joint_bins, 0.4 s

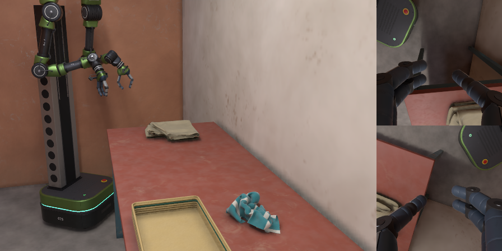R joints -31 -22 128 -40 -80 -117, 371 -134 1030, 14 -1 -99, -83 54 -12, 36, tips 0 -27 146, 12 26 146, -12 26 147. L joints -28 -22 128 -36 -76 -123, 383 144 1030, 13 -1 -99, 88 46 11, 36, tips 0 27 146, 12 -26 146, -12 -26 147. Torso joints 807. Base. Camera 1742 -2325 1539, -32 91 -28, 94 33 0

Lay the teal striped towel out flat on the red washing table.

126 129 127 127 126 129 74 128 128 128 128 128 128 128 128 128 131 127 128 130 130 126 73 128 128 128 128 128 128 128 128 128 128 123 75 142
